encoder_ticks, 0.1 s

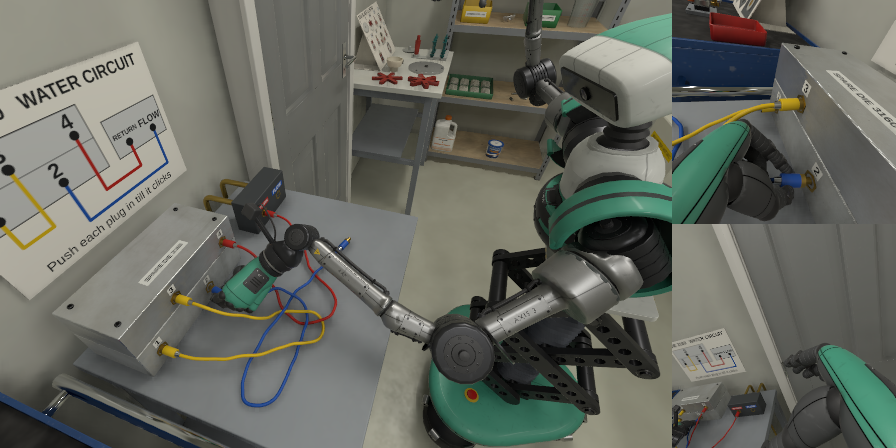R joints 96 64 -18 103 -82 84 -112, 444 -248 471, 24 82 -52, 97 -16 18, 96, tips 15 -12 123, 21 106 124, 4 106 125, -13 107 122, -28 104 102. L joints 58 40 -28 78 3 -77 121, 715 457 41, 74 0 -67, 5 -100 5, 2, tips 8 -34 124, 16 -57 125, 6 -45 62, -10 -43 56, -22 -41 51. Torso joints 189. Base. Camera 325 718 603, 31 -66 -68, -91 -41 -1
3142,2781,1847,3218,1115,3009,773,96,15,-12,123,21,106,124,4,106,125,-13,107,122,-28,104,102,2703,2507,1731,2935,2086,1168,3425,2,8,-34,124,16,-57,125,6,-45,62,-10,-43,56,-22,-41,51,189,0,0,2048

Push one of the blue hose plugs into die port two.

3142,2781,1846,3216,1114,3009,771,96,15,-12,123,21,106,124,4,106,125,-13,107,122,-28,104,102,2728,2462,1715,2899,2021,1123,3488,0,18,-63,112,22,-29,111,6,-45,62,-10,-43,56,-21,-41,51,189,0,0,2048
